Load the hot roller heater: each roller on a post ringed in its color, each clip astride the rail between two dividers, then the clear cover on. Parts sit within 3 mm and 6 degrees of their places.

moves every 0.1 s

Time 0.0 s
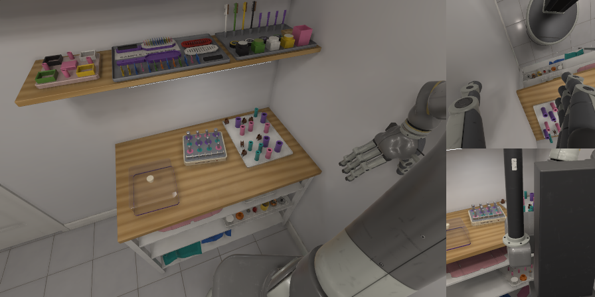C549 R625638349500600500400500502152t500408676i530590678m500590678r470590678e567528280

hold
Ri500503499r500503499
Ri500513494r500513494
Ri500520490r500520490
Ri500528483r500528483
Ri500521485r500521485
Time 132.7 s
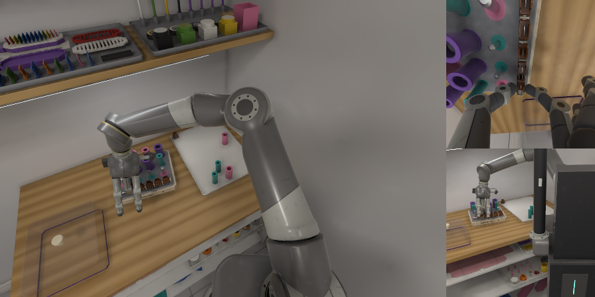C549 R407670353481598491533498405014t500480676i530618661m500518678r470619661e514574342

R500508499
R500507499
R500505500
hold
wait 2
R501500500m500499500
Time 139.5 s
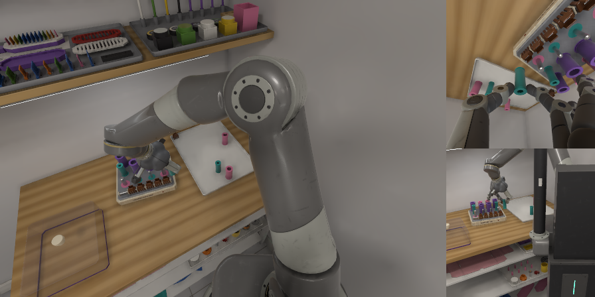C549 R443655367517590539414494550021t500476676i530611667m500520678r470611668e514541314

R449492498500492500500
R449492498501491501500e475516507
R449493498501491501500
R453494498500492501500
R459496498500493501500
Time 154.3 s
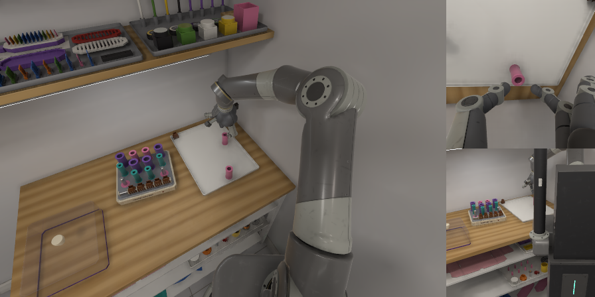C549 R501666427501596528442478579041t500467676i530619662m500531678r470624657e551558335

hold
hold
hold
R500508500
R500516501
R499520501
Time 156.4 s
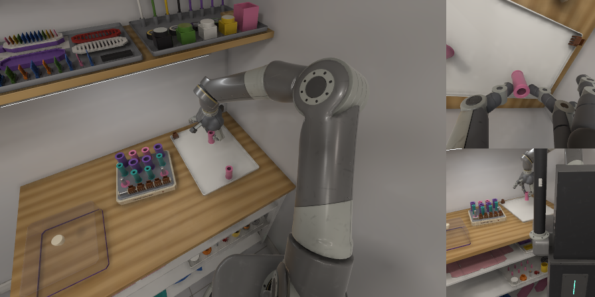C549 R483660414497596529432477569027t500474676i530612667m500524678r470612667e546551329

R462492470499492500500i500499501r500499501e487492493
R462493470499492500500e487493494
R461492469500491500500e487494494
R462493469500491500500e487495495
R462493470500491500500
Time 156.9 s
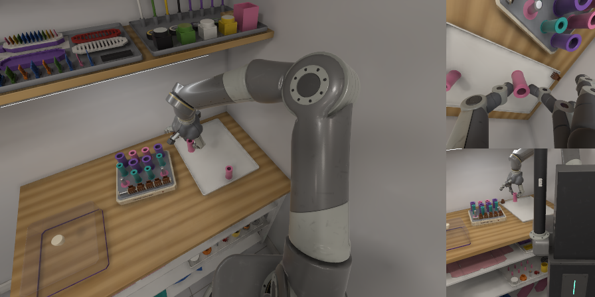C549 R462656396493596528421478557027t500474676i530611668m500524678r470611668e539547325

R463493470499492500500
R462493470499492500500
R463494471500491501500
R466495473500492501500
R471496477500493500500
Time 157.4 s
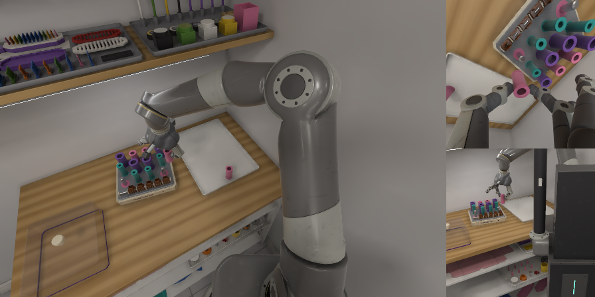C549 R441653380488596526413478544027t500474676i530611668m500524678r470611668e530545323

R479499484500495500500
R487502490499497500500
R494502495
hold
R500500499500500501500
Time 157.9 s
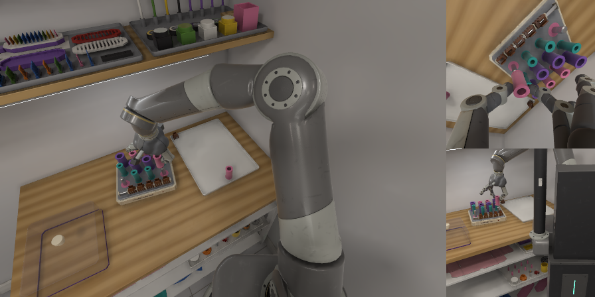C549 R434653375488596525411478539027t500474676i530611668m500524678r470611668e526546323

hold
hold
R501504502500500499500
R502509502500500498500e498506507
R501510501e498506507
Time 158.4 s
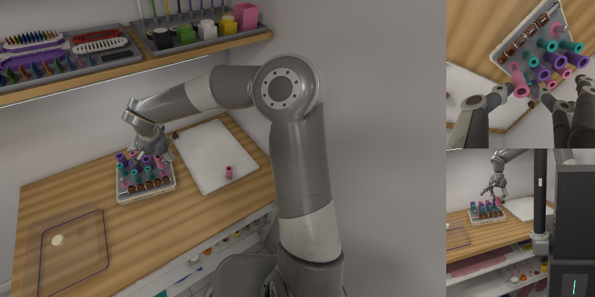C549 R435655375488596525410479539027t500474676i530611668m500524678r470611668e526547324

R501509500
R500510500
R500512500
R500518500
R500522500
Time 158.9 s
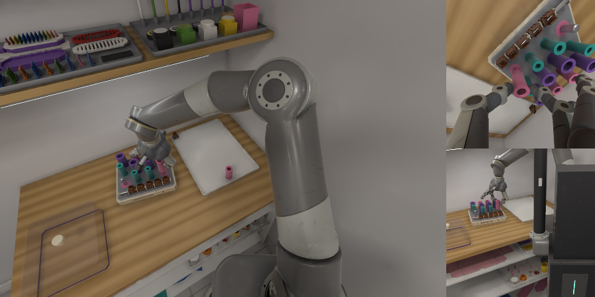C549 R435662375489596524411479540027t500474676i530611668m500524678r470611668e524550327

R500519500
R500514500
R500507500
hold
hold
hold
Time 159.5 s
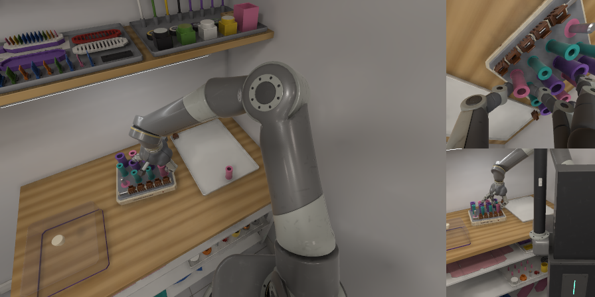C549 R435669375489596525410479539028t500473676i530611668m500525678r470611668e523552329

hold
Rt500502499m500497499
R500500500t500501500m500499500
Rt500498500m500502500
Rt500497500m500503500
Rt500496500m500504500
Rt500495500i500504497m500504500r500504497
Rt500497500i500509494m500502500r500509494
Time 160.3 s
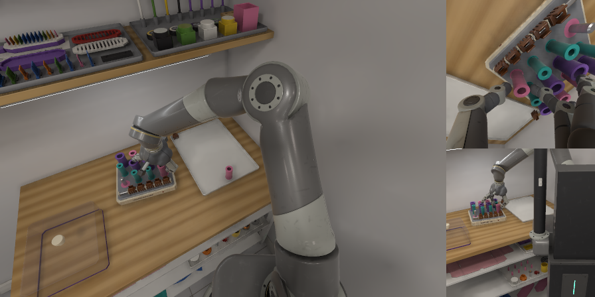C549 R435669376489596525410479539037t500469677i530613666m500529678r470613666e523552329

Ri500510492r500511492
Ri500509493r500508493
Rr500505496
Rt500500499i500504497r500504496
R500501500r500503497
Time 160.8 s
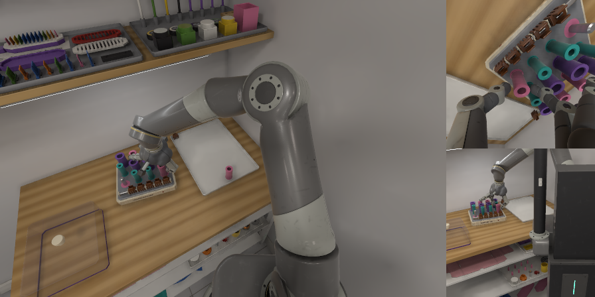C549 R435669375489596525410479539038t500468676i530624658m500529678r470621660e523552329

R500494500r500505496
R500482500i500501499r500503497
R501476508500497499500t500505500m500494500r500504496
R501479521500490497500
R501487532501486496500r500504496
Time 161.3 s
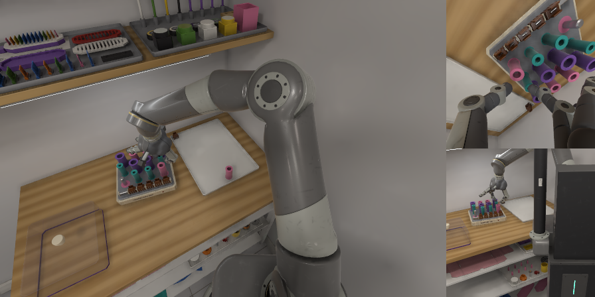C549 R435659382489596524406482530030t500472676i530623659m500525678r470620661e524551328

R501494536502484496500m500497499e503516515
R501498536502484497500t500503499i500499501m500495498r500502498
R502500537502484497500t500502500i500502498m500499500r500503497
R501501537503483496500m500501500r500503497
R500500536504483497500m500502501r500503497
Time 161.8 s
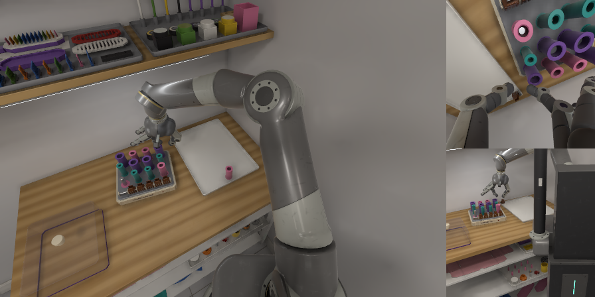C549 R435659402488596524401488498025t500474676i530623659m500522678r470618663e524560336

R501500536504484497500i500503497r500503497
R502500537504484497500
R502500537504484498500r500505496
R502500536504484498500e499522513
R501500536505484498500
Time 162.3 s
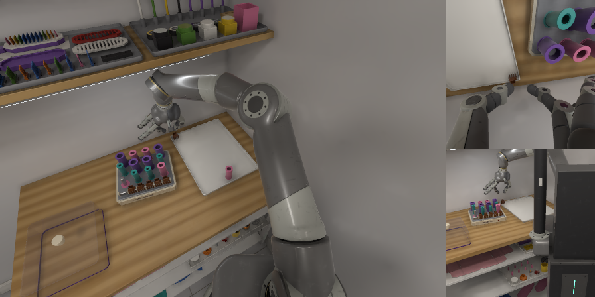C549 R436659422485595526406494467025t500475676i530622659m500523678r470620662e522572343

R501501536505484499500r500505496
R501505533504485499500r500505496
R502514528504488499500
R501520519503492500500
R499519508
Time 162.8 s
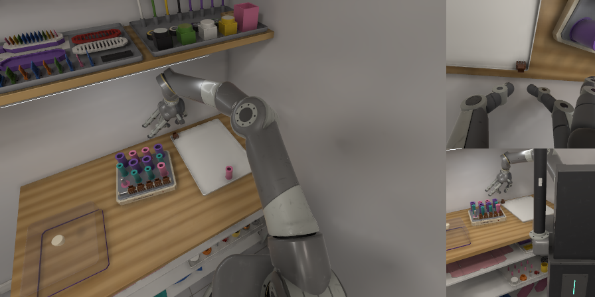C549 R437665437481594527416498446025t500475676i530622659m500523678r470623659e519584348

R499513501r500502498
R500506499501500500500
hold
hold
Rr500503497
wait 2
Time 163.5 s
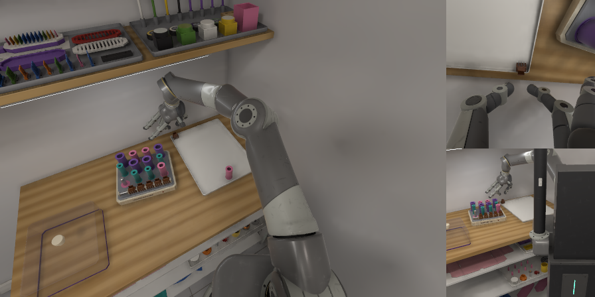C549 R437668437480594528416498446025t500475676i530622659m500523678r470623659e519586349

R500510499500499500500
R500521498500497500500
R500527499
R500526500t500504500i500502498m500496500r500502498
R500519499m500495500
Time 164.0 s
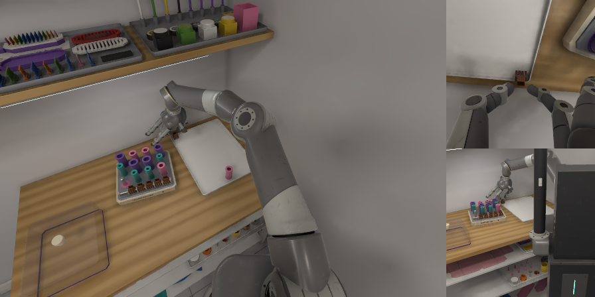C549 R437677437480594527417498444025t500475676i530622659m500523678r470622659e519590350

R500511499t500505500m500495500
R501504500t500504500m500495500
Rt500504500m500495500
Rt500501500m500499499
R500499500i500502498m500498499r500502498
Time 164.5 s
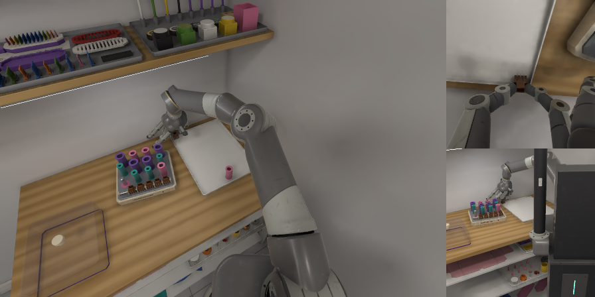C549 R437681437480594527417498444014t500480676i530621660m500517678r470621660e519591351

R501491499500501500500t500502500i500501499m500497499r500501499e504498500
R502479497500502500500
R508468491500506500500
R514462483500511500500i500502498r500502498
R520466476500516500500
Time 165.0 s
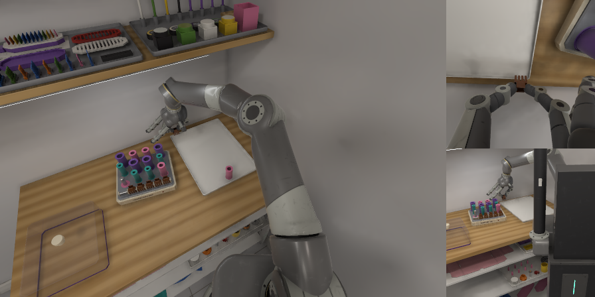C549 R440668432482594530412498452013t500480676i530619662m500517678r470620662e524580348

R526473470499520500500t500501499i500502498r500502498
R529482465499523500500
R531488463499525499500
R531493463499526499500e509467477
R531496463499526499500
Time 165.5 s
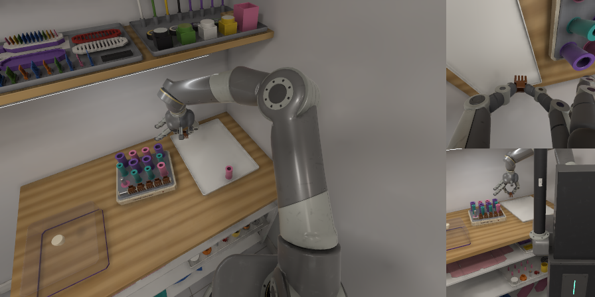C549 R456659414496594535400498494013t500480676i530618663m500517678r470618663e532557335

R532502463499525499500
R531508463499525499500
R528519467499523499500
R523529473498519500500
R516534481499513500500
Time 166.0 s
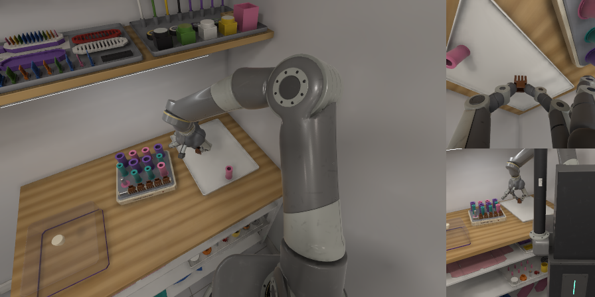C549 R471664397510594534406498534013t500480676i530617663m500517678r470618663e533548326

R509534489499507499500e496511511
R504527495499503499500
R501519499
R500511499500500500500
R500507499
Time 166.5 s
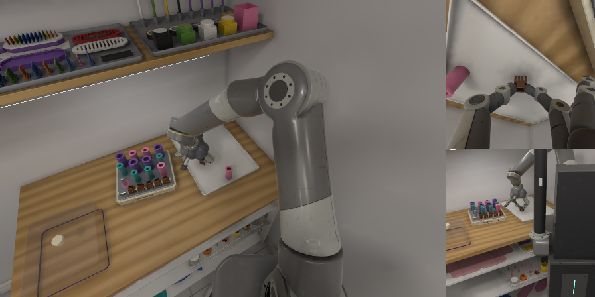C549 R474679393514594531410499544013t500480676i530617663m500517678r470618663e531553331

R500505500
R500504500
R500502500
R500501500
hold
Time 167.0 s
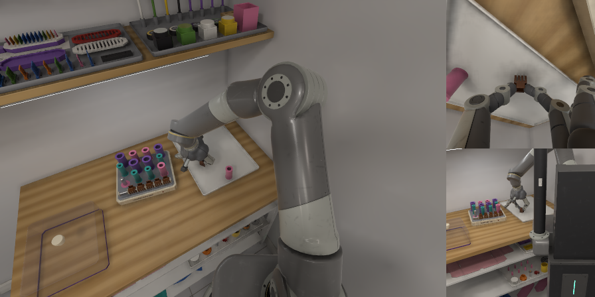C549 R474681393514594531410498544013t500480676i530617663m500516678r470618663e530553331

hold
Rt500501500i500502498m500499500r500502498
Rt500501500i500501500m500500501r500501500
Rt500498500m500502500
Rt500497500i500501499m500503500r500501499
Rt500495500i500499501m500505500r500499501
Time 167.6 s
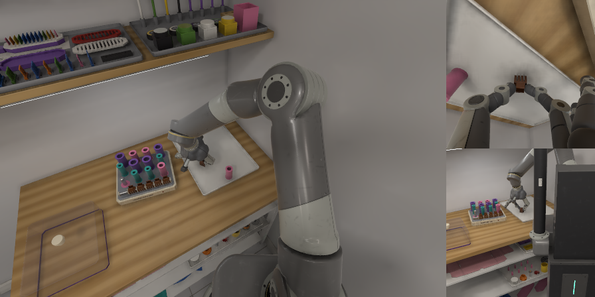C549 R474681393514594531410498544017t500478676i530617663m500518678r470618663e530553331

Ri500498502m500505500r500498502
Ri500499501r500499501
Ri500504497m500503500r500504497
Ri500506494r500506495
Ri500506495m500501500r500506495
Rr500505495
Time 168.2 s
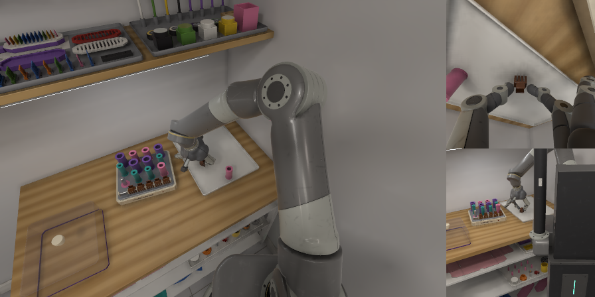C549 R474681393514594531410499544025t500474676i530619662m500523678r470621660e530553331

Ri500505496
R501496500499497501500i500504496r500503497
R501487500498490501500
R502480500496482501500i500503497
R502481501494474501500i500505496
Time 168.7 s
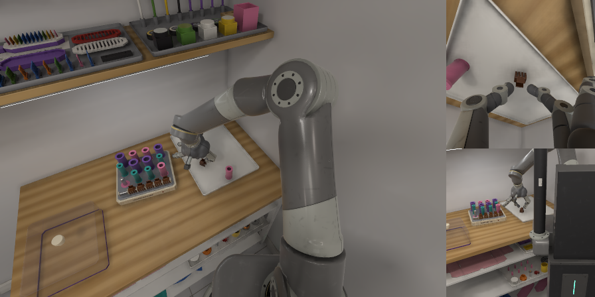C549 R474676393508595530404499530025t500474676i530621660m500523678r470621660e535551329

R502485501493469502500i500503497r500505496e537503502
R502487502493468501500i500503497e538510507
R502489502493468500500i500501499r500503497e530513508
R500490502492468499500e522514509
R500491502492468498500e515515510
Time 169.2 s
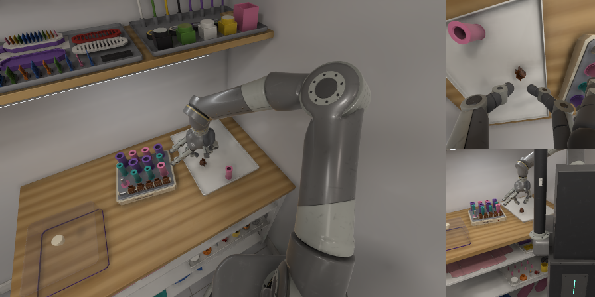C549 R475670393494598519403499475025t500474676i530625657m500523678r470625657e552555332

R500492502493468497500e509515511
R500493501494467496500
R499496501494467495500
R498502501495469495500
R499505501496475496500
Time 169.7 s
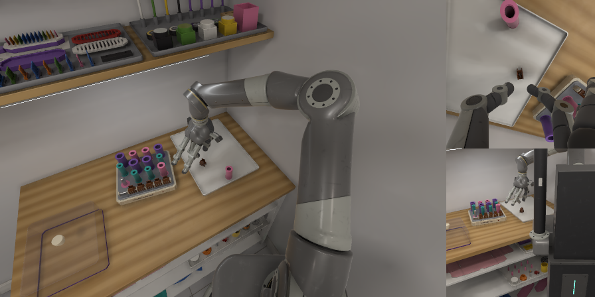C549 R475666393495600502436498423025t500474676i530625657m500523678r470625657e552562338

R500504501498483496500
R500502500499490497500
hold
hold
hold
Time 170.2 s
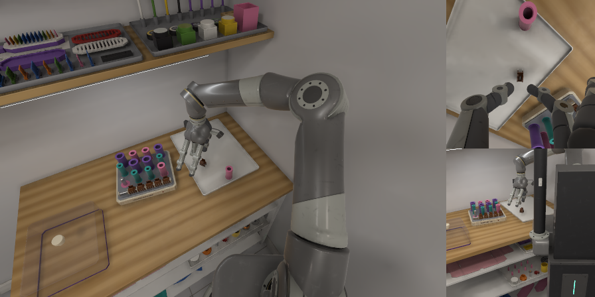C549 R475668393499600498456498410025t500474676i530625657m500523678r470625657e549564339

hold
R500503501500502500500
R500508501500503500500
R500515500500503500500
R501520500e503511506
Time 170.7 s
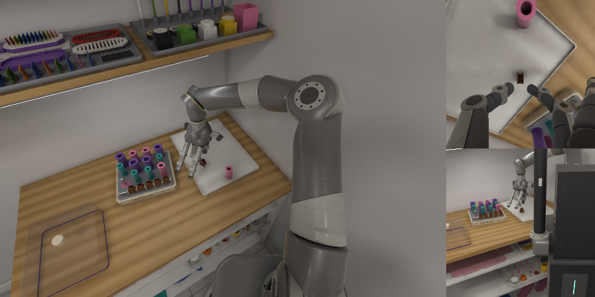C549 R475673394500600498452498412025t500474676i530625657m500523678r470625657e549566341

R501522500
R501521500t500505500m500496500
R500515500t500506500m500495500
R499509500m500495500
R500504500t500506500m500495500
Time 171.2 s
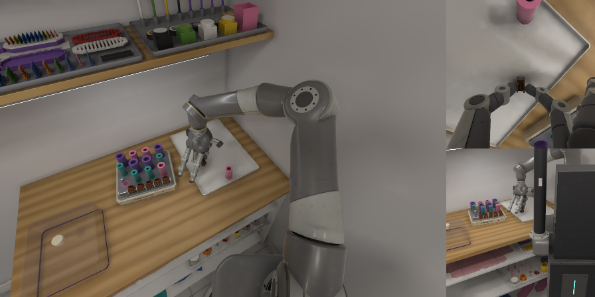C549 R475681394499600498452498412017t500479676i530625657m500519678r470625657e549571344

Rt500506500m500495500
Rt500501499m500498499r500499501
R500499499i500497502r500497502
R500489500t500500499i500496503r500496503
R500475500i500496503r500497503
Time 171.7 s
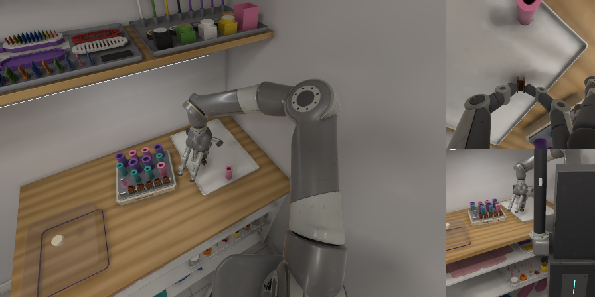C549 R475678394499600498452498412014t500480676i530621659m500518678r470621659e549570343

R500461499i500498502r500498502
R498453499e502479486
R487455493500496500500e496483489
R473465485500492500500
R461481478500488500500
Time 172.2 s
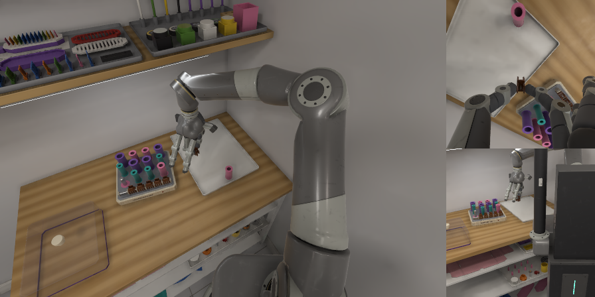C549 R467656389499600499460498408014t500480676i530620661m500518678r470620661e547560337

R455493475500486500500
R453499474500486500500
R453500474500486500500
R453500474500485500500e469508504
R453500473500485500500e468510504
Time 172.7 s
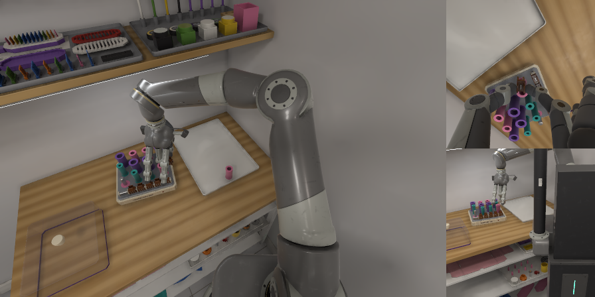C549 R441655374500600498487498401014t500480676i530620661m500518678r470620661e531561338

R453500474500485500500
R453500473500485501500
R453500473500486501500
R454500474500486501500
R454500474500485501500e462513495
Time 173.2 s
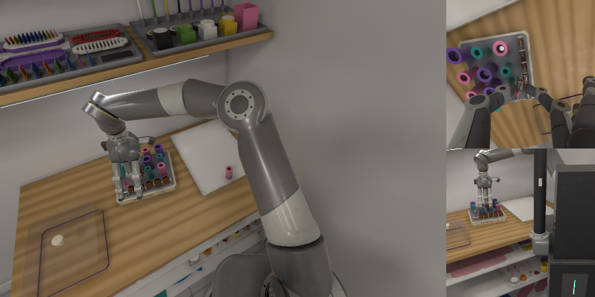C549 R414655360500600498516498401014t500480676i530620661m500518678r470620661e510566337

R455503475500486500500e461515493
R462512479501488500500e466517494
R471521483501491501500
R484522491500495501500
R495517497
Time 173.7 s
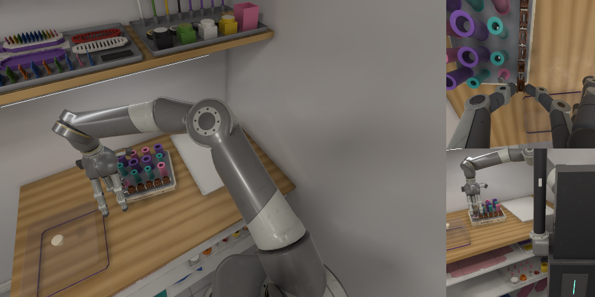C549 R399664351501600498532498405014t500480676i530620661m500518678r470620661e494575334

R500510500
hold
hold
hold
hold
R500502500
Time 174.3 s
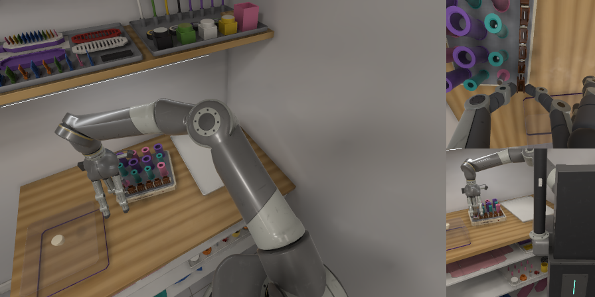C549 R399665351500600498532498405014t500480676i530620661m500518678r470620661e494576335

R500505499500499500500
R500507499
R500506500
R501506500
R501506500
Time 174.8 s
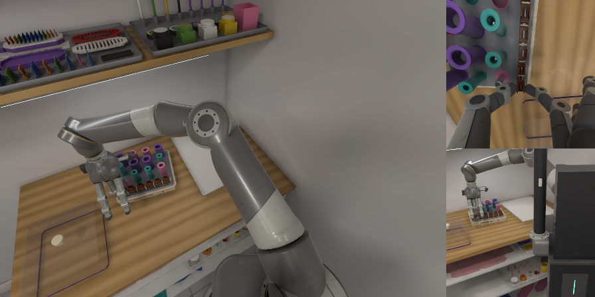C549 R399669351501600498533498406014t500480676i530620661m500518678r470620661e493577335

R500507500
R500508500
R500507500
R500504500
R500502500
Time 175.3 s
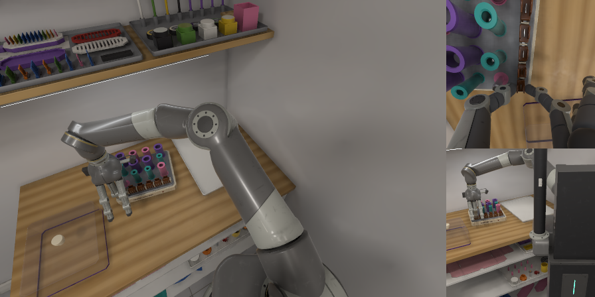C549 R399672351501600498533498406014t500480676i530620661m500518678r470620661e493579336

hold
hold
hold
Rm500499500
Rt500499500m500499500
Rt500498500m500502500
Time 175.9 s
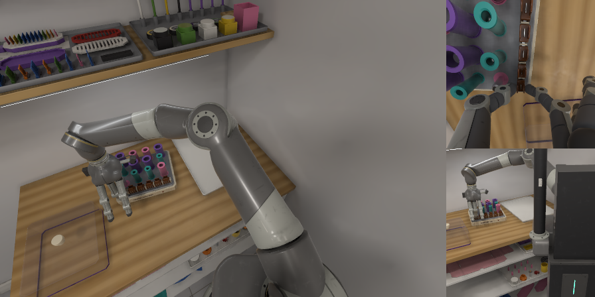C549 R399673351500600498533498406015t500480676i530620661m500518678r470620661e493579336

Rt500497500m500503500
hold
R500500500m500501500
Rt500497500
R501500499
R502495500500501500500
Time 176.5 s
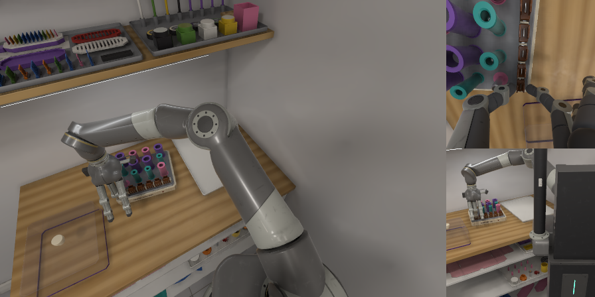C549 R399672350500600498533498406020t500478675i530620661m500521678r470620661e493579336

R504484501500503500500t500498501
R514476503499510502500t500491501i500502499m500508500r500502499
R529473506498520504500t500490500i500503497m500510500r500503497e539478508
R541478511499528505500i500503497r500503497e553476510
R547488512499533506500i500503498r500503497
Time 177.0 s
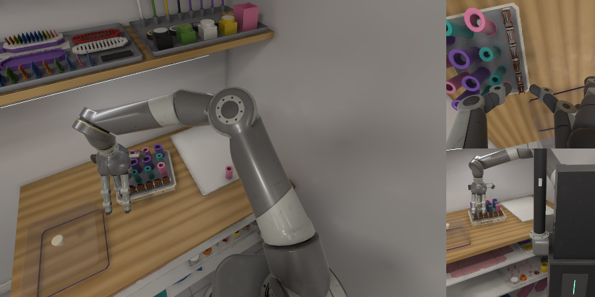C549 R410662353495600498505499400037t500469676i530622659m500529678r470622659e508569338

R549497511499535507500
R550500511500535507500i500501499
R550499510501535507500e553477489
R549500510502535506500e547476483
R549500510503535505500e538474477
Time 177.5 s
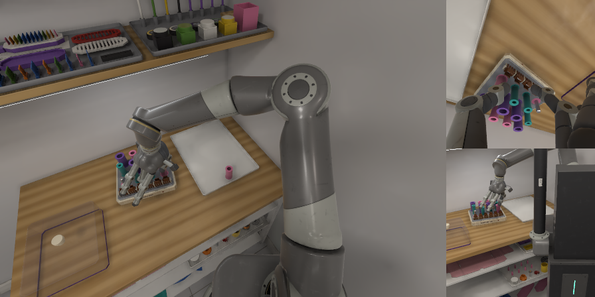C549 R437661360482598509441497419041t500467676i530624657m500531678r470624657e538555334

R549500510504535505500
R548500510504534504500
R547500510505534503500
R547501510506535503500
R547500510506535502500e498476467
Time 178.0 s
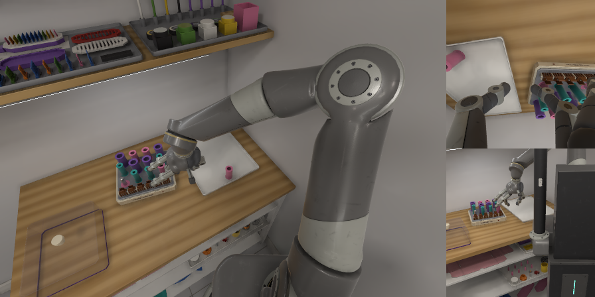C549 R464661366487595529404495473041t500467676i530624657m500531678r470624657e549539315

R546500510507535501500e493481472
R545501511507535500500
R545501511507535498500
R545500511506535497500
R542502511506533497500
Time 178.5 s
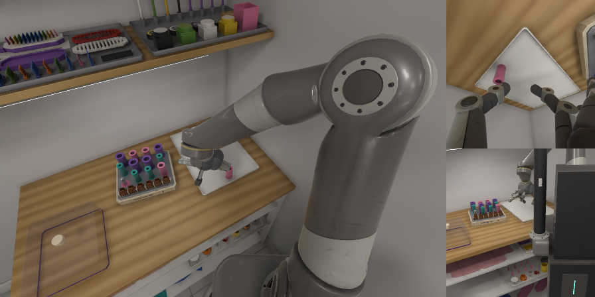C549 R490661372512590542408494538041t500467676i530624657m500531678r470624657e543532304

R538505510506530497500
R529508508504523497500
R518511505502514497500e498510518
R509509503501507498500
R503505501
